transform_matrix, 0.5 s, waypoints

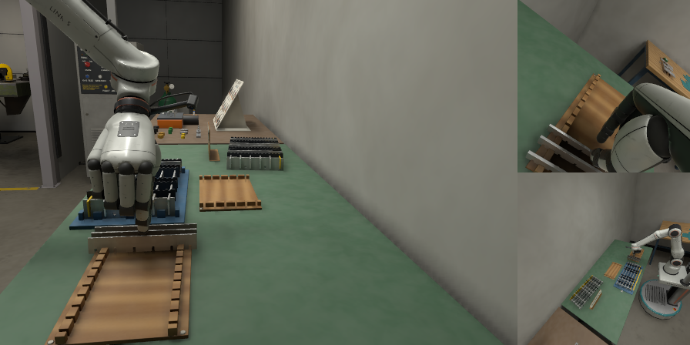R 510 -176 69, 0 1 -100, -20 -98 -1, 1, tips 21 50 177, 23 83 179, 9 62 105, -14 58 94, -30 55 84. Base. Camera 482 -863 344, 33 91 -26, 94 -34 2
matrix: 0.980 -0.201 0.002 0.510 -0.201 -0.980 0.005 -0.176 0.001 -0.006 -1.000 0.069; gripper: 0.001; thumb: 0.021 0.050 0.177; index: 0.023 0.083 0.179; middle: 0.009 0.062 0.105; ring: -0.014 0.058 0.094; little: -0.030 0.055 0.084
base: 0.000 0.000 0.000

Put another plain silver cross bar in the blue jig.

matrix: 0.979 -0.203 0.001 0.508 -0.203 -0.979 0.002 -0.175 0.001 -0.002 -1.000 0.057; gripper: 0.000; little: -0.030 0.055 0.085
